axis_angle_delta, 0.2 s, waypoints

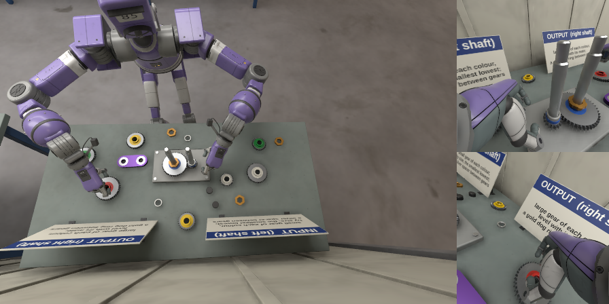R 609 -232 62, -2 15 -99, 99 15 0, 28, tips 16 17 107, 16 76 108, 6 44 75, -10 40 66. L 590 151 71, -13 -47 -87, -96 28 0, 27, tips 16 -18 106, 16 -76 107, 6 -44 74, -10 -40 66. Base. Camera 874 152 944, -33 12 -93, 19 98 6

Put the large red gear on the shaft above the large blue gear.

right position: 0.7 -4.8 -0.1; rotation: -0.94 -0.14 -0.30 4.9; thumb: -0.1 0.0 0.1; index: 0.0 0.0 0.0; middle: 0.0 0.0 0.0; ring: 0.0 0.0 0.1
left position: 0.0 0.0 0.0; gripper: 2.7; thumb: 0.0 0.0 0.0; index: 0.0 0.1 0.0; middle: 0.0 0.0 0.0; ring: 0.0 0.0 0.0
base: 0.0 0.0 0.0
